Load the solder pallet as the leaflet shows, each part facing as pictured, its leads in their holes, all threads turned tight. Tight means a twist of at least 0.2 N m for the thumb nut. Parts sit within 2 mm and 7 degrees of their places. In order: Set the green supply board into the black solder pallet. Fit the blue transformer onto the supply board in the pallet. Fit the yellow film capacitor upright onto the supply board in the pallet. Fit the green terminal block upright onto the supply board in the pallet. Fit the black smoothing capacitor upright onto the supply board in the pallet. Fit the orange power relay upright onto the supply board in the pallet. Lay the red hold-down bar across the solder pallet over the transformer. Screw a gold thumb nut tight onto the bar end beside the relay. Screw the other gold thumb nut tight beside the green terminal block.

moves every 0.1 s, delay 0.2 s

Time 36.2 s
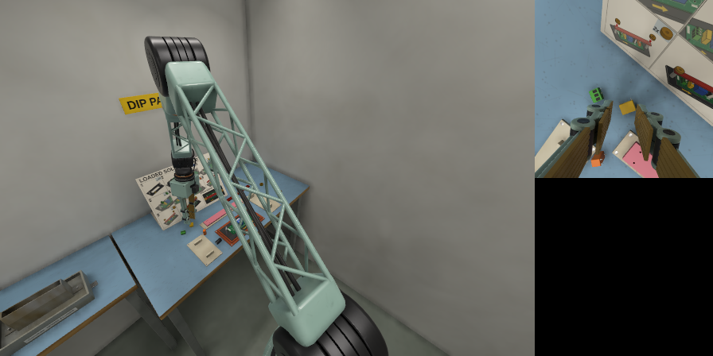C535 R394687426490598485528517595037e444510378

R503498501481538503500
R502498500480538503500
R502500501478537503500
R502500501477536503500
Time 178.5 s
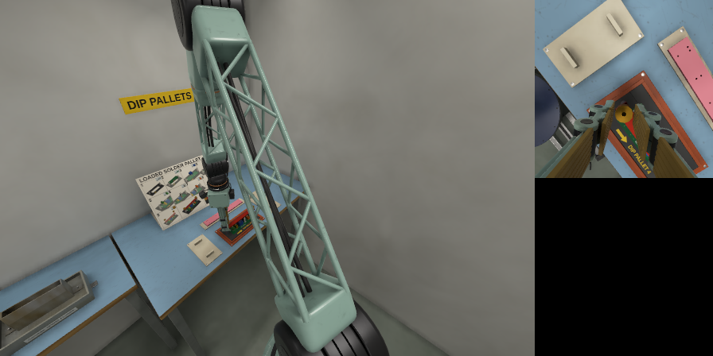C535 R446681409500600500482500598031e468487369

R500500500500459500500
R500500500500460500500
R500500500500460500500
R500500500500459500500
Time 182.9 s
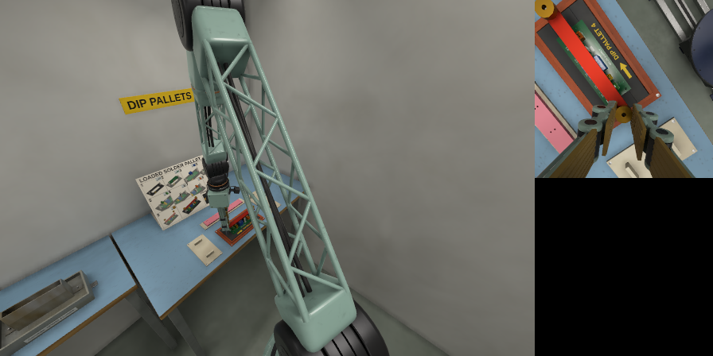C535 R446681409500600500501500400024e468487369

R500500500500540500500
R500500500500541500500
R500500500500536500500
R500500500500520501500
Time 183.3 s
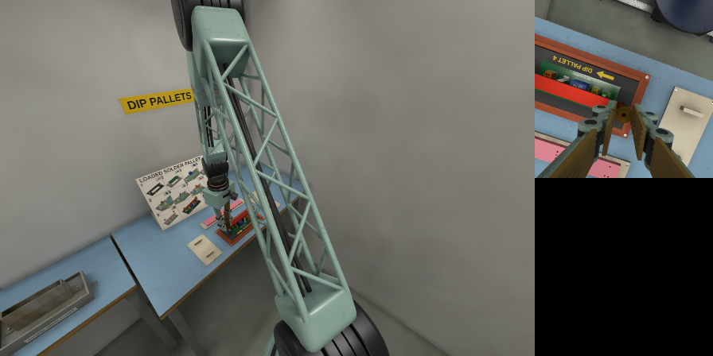C535 R446681409500600500444500417024e468487369

R500500500500506500500
hold
R500500500500500500500
R500500500
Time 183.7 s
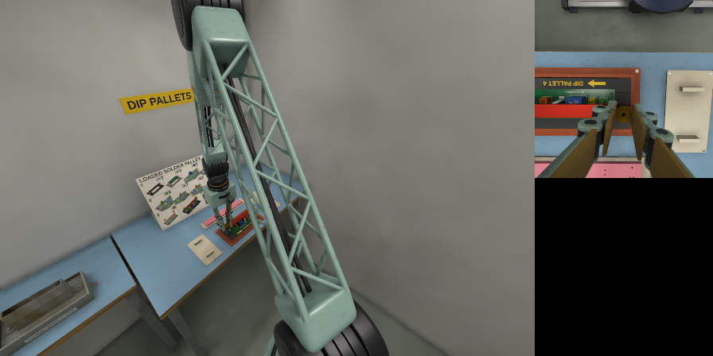C535 R446681409500600500425500434024e468487369

R500500500500500500510
R500500500500498500507
R500500500500492500500
R500500500500478500500
R500500500500465500500
R500500500500459500500
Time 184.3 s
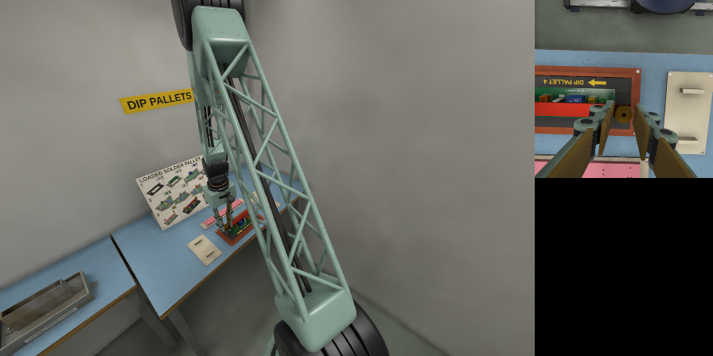C535 R446681409500600500428500431031e468487369

R500500500500459500500
R500500500500460500500
R500500500500460500500
R500500500500459500500
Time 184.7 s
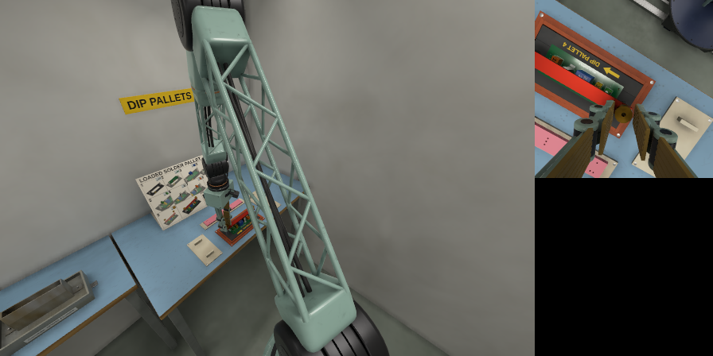C535 R446681409500600500476500403031e468487369

R500500500500459500500
R500500500500459500500
R500500500500459500500
R500500500500460500500
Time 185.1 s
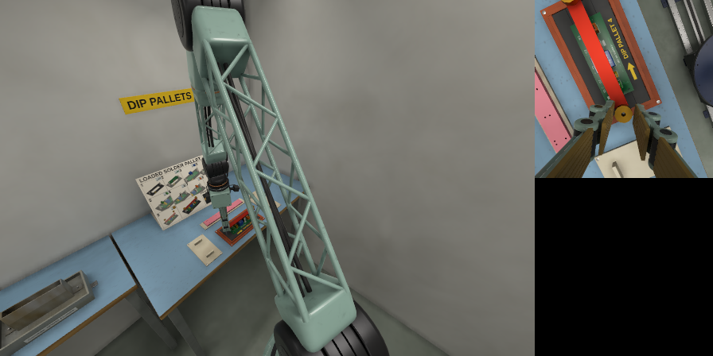C535 R446681409500600500536500407031e468487369

R500500500500460500500
R500500500500460500500
R500500500500460500500
R500500500500459500500
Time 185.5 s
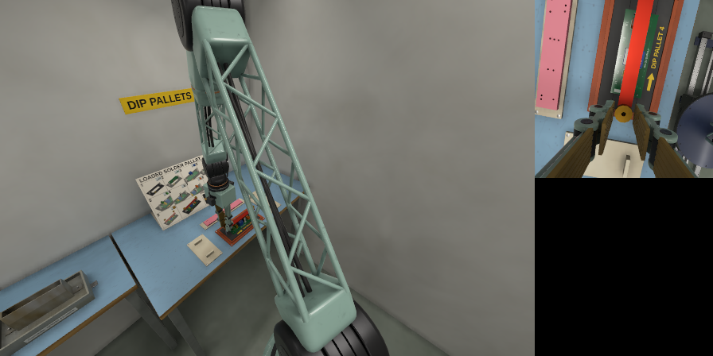C535 R446681409500600500583500444031e468487369

R500500500500459500500
R500499500500460500500
R500499500500460500500
R500500500500459500500
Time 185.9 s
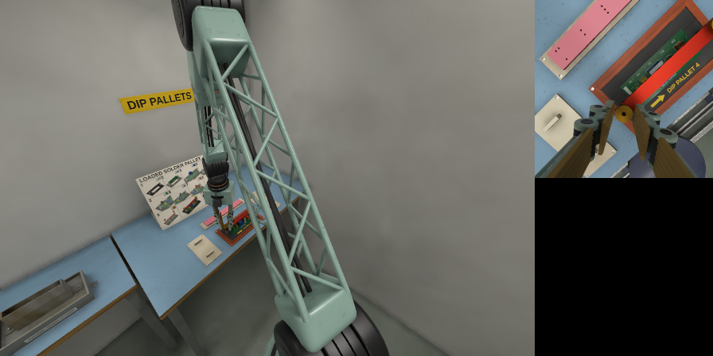C535 R446681409500600500600500502031e468487369

R500501500500459500500
R500500500501459500500
R500499500501460500500
R500500500500460500500
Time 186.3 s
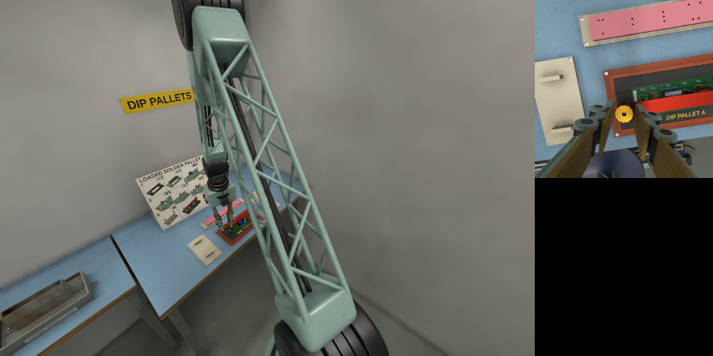C535 R446681409500600500581500559031e468487369

R500501501500459500500
R500500500500459500500
R500499500500460500500
R500500500500460500500
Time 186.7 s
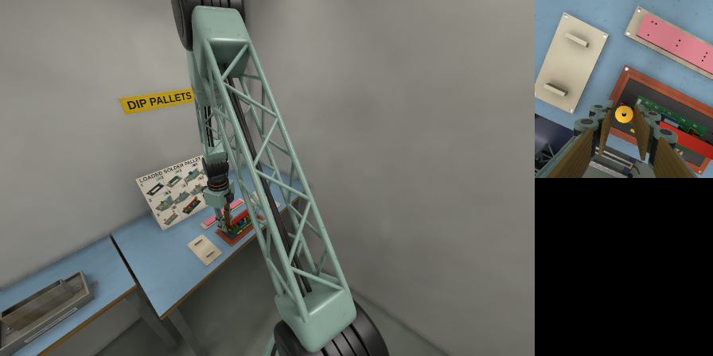C535 R446681409500600500532500595031e468487369

R500500500500459500500
R500500500500459500500
R500500500500460500500
R500500500500460500500
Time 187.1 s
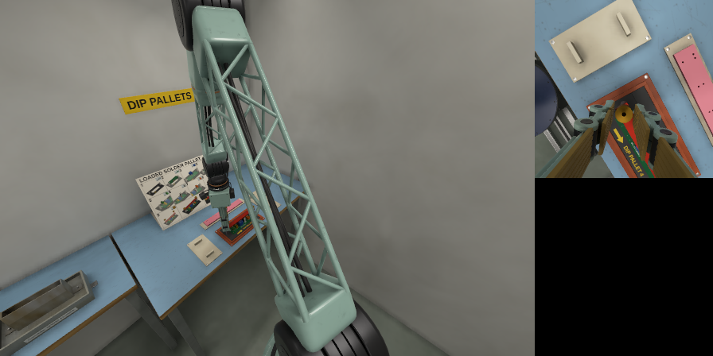C535 R446680409500600500472500596031e468487369

R500500500501459500500
R500500500501459500500
R500500500500460500500
R500500500500460500500
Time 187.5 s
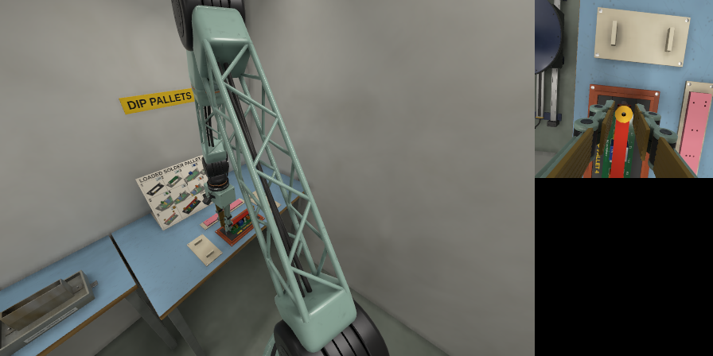C535 R446680409500600500422500562031e468487369

R500500500500467500500
R500500500500483500500
hold
hold
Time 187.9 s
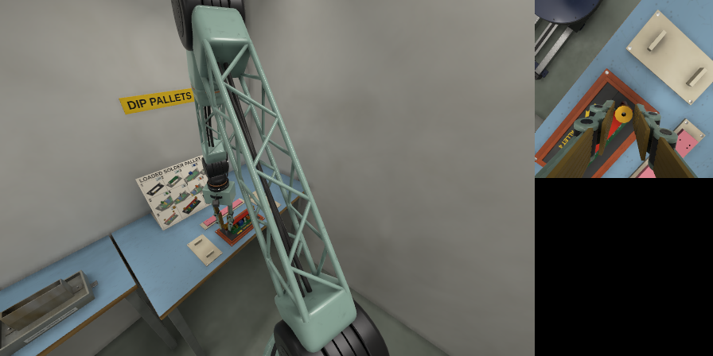C535 R446680409500600500401500511031e468487369

R500500500500502500489
R500500500500506500500
R500500500500519500500
R500500500500533500500
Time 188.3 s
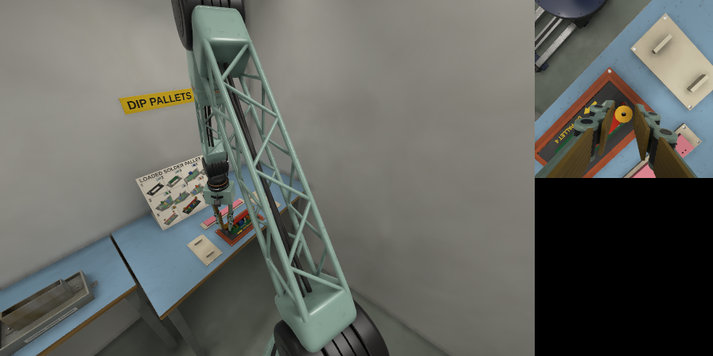C535 R446680409500600500400500508031e468487369

R500500500500540500500
R500500500500541500500
R500500500500541500493
R500500500500541500504
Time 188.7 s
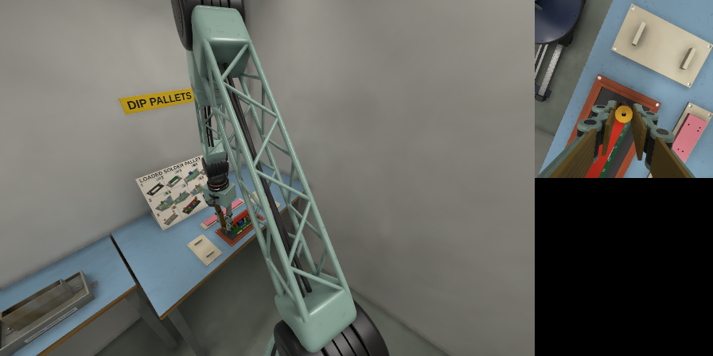C535 R446680409500600500412500548025e468487369

R500500500500541500500
R500500500500541501500
R500500500500540501500
R500500500500540500500
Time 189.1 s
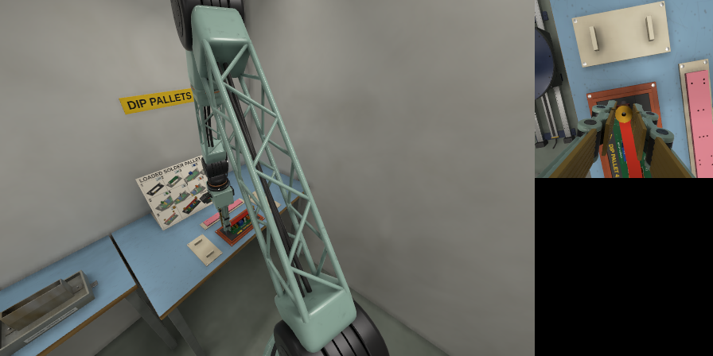C535 R446680409500600500456500590025e468487369

R500500500499541500500
R500500500499541500500
R500500500499540500500
R500500500499540500500
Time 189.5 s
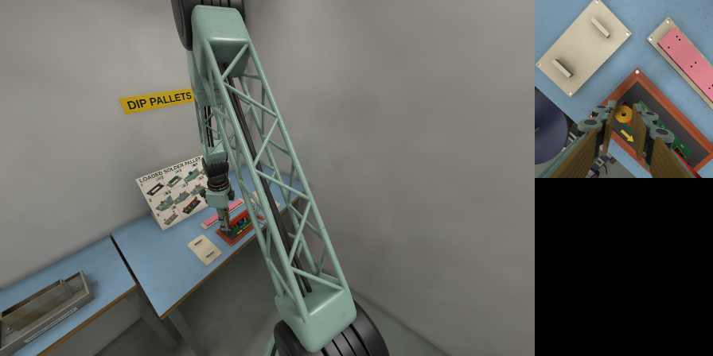C535 R446681409500600500515500599024e468487369

R500500500500541500500
R500500500500541500500
R500500500500541500500
R500500500500541500500
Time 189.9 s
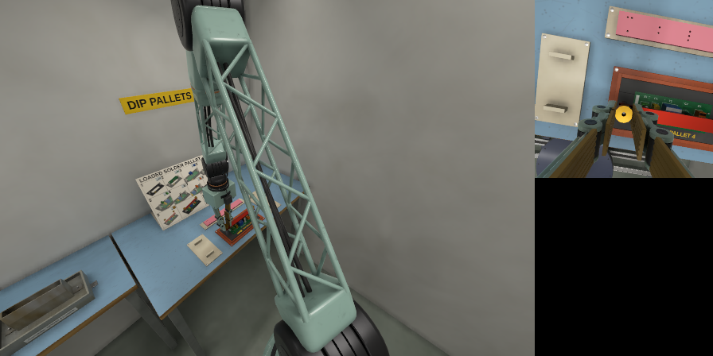C535 R446681409500600500569500572024e468487369

R500500500500540500500
R500500500500540500500
R500500500500541501500
R500500500500541501500
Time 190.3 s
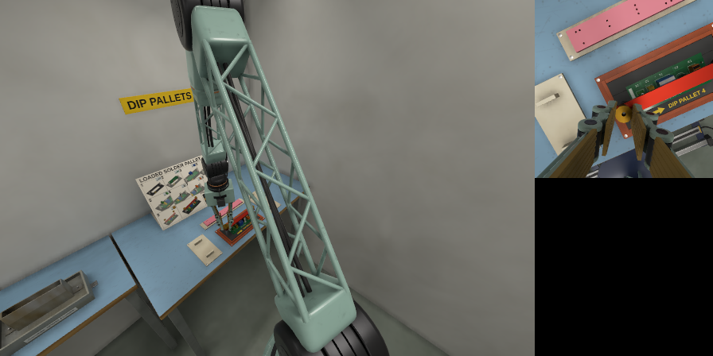C535 R446681409500600500598500520024e468487369

R500500500500541500500
R500500500500540500500
R500500500500540501500
R500500500500541501500
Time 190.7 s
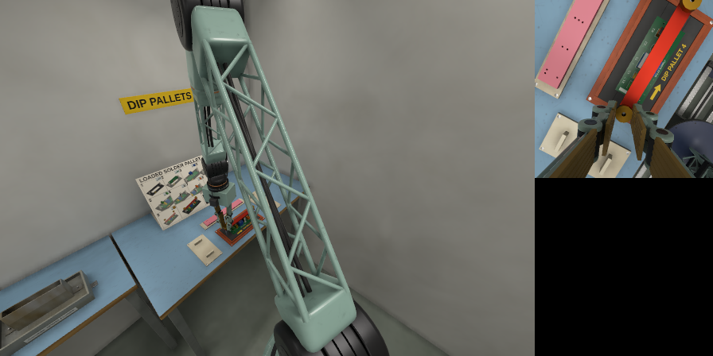C535 R446681409500600500591500460024e468487369

R500500500500541500500
R500500500500540500500
R500500500500540500500
R500500500500541500500
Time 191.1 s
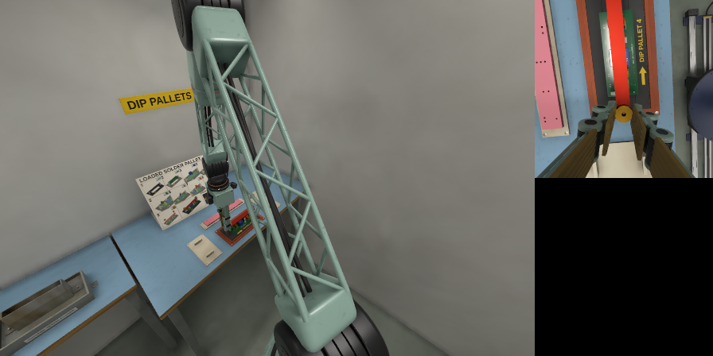C535 R446681409500600500552500415024e468487369

R500500500500541500500
R500500500500541500500
R500500500500540500500
R500500500500540501500
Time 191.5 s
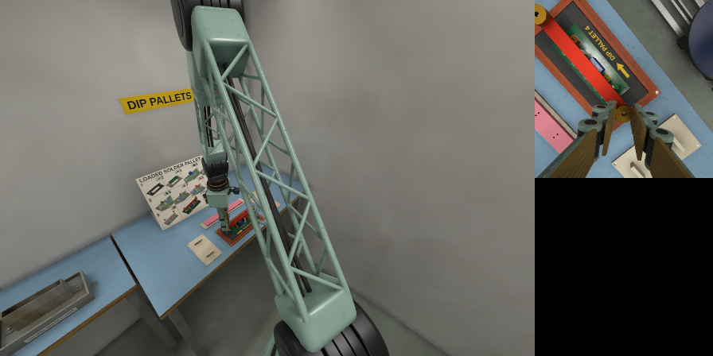C535 R446681409500600500494500400024e468487369

R500500500500541501500
R500500500500536500500
R500500500499520500500
hold
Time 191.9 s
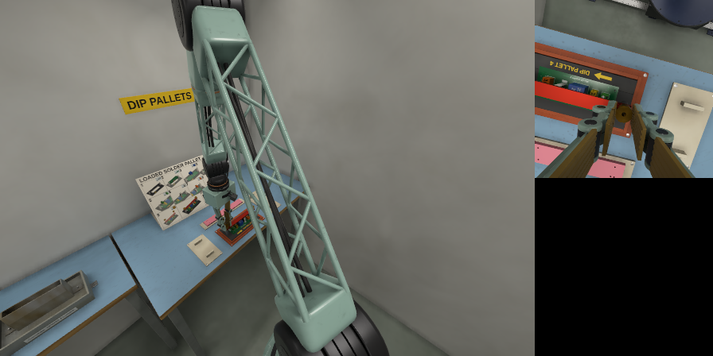C535 R446681409499600500437500422024e468487369

R500500500500501500500
hold
hold
R500500500500498500510
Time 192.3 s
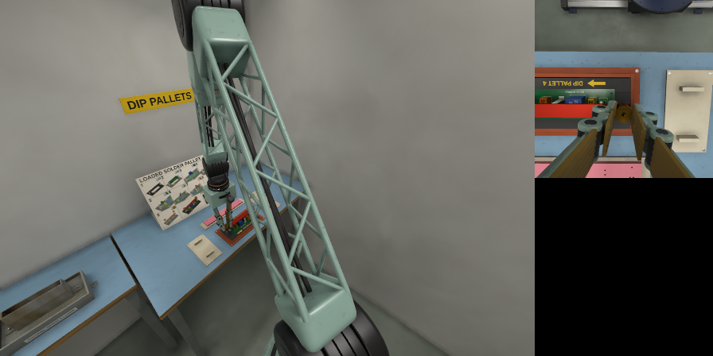C535 R446681409500600500424500435024e468487369

R500500500500494500507
R500500500500481500500
R500500500500467500500
R500500500500460500500
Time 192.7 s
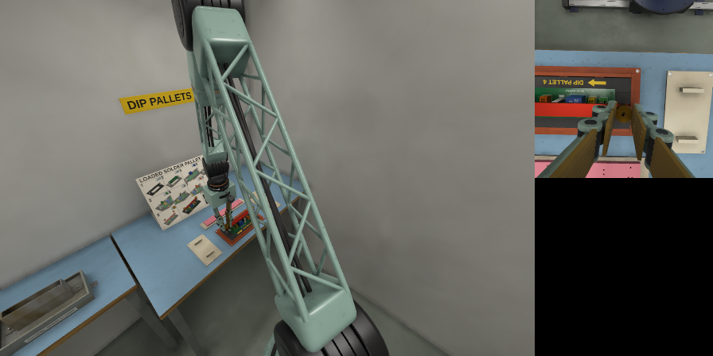C535 R446681409500600500427500432026e468487369

R500500500500459500500
R500500500500459500500
R500500500500459500500
R500500500500459500500
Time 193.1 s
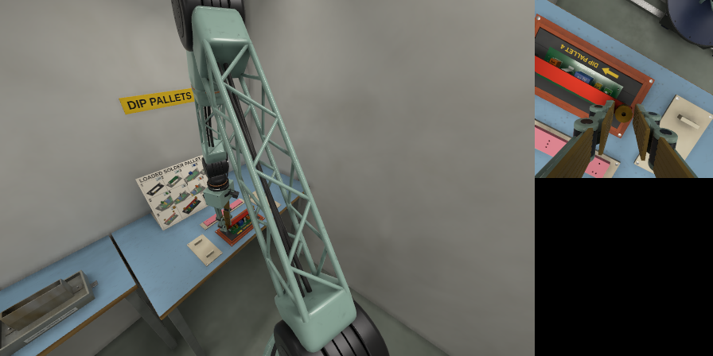C535 R446681409500600500473500404031e468487369

R500500500500459500500
R500500500500460500500
R500500500500460500500
R500500500500460500500
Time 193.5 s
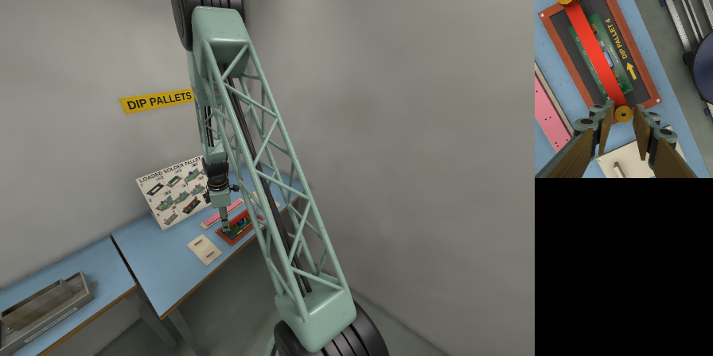C535 R446681409500600500533500406031e468487369

R500500500500459500500
R500500500500459500500
R500500500500460500500
R500500500500460500500
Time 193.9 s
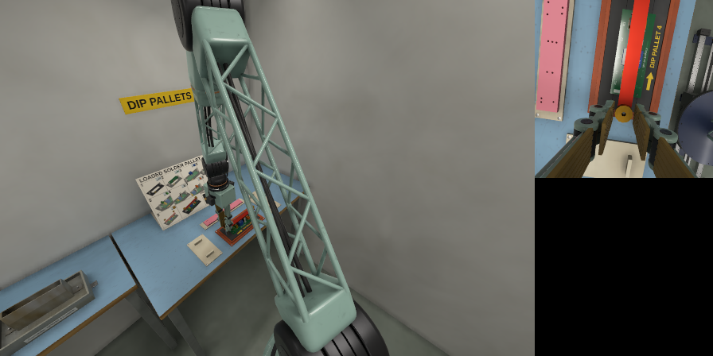C535 R446681409500600500581500442031e468487369

R500500500500459500500
R500500500500459500500
R500500500500460500500
R500500500500460500500
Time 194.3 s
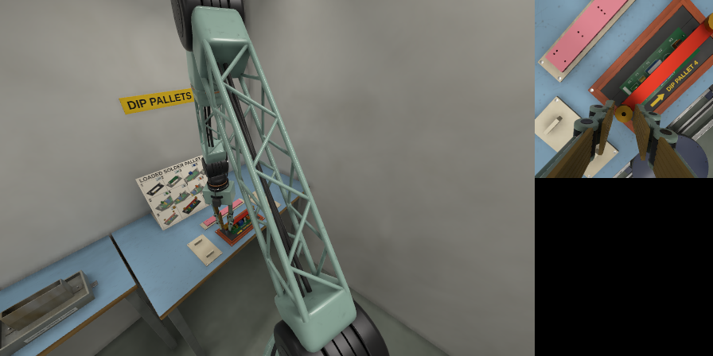C535 R446681409500600500600500499031e468487369

R500500500500459500500
R500500500500459500500
R500500500500460500500
R500500500500460500500
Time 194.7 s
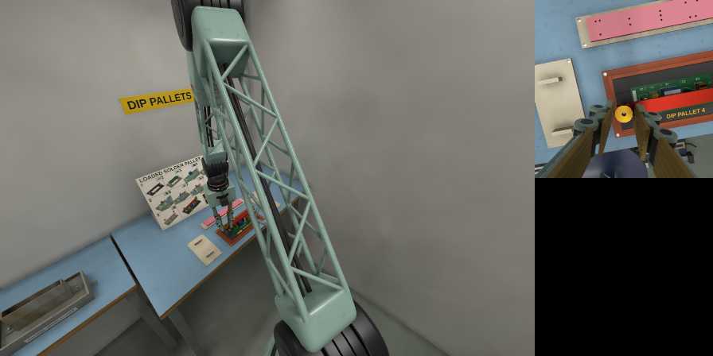C535 R446681409500600500582500557031e468487369

R500500500500459500500
R500500500500459500500
R500500500500460500500
R500500500500460501500
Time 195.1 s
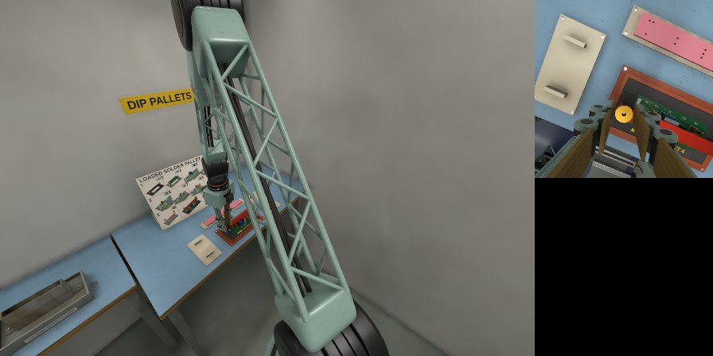C535 R446681409500600500535500594031e468487369

R500500500500460501500
R501499500501459500500
R500500500501459500500
R500500500500459500500
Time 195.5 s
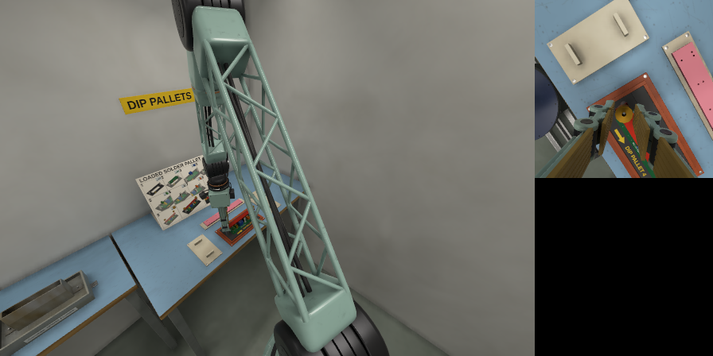C535 R446681409499600500476500597031e468487369

R500500500500459500500
R500500500500460500500
R500500500500460500500
R500500501500459500500
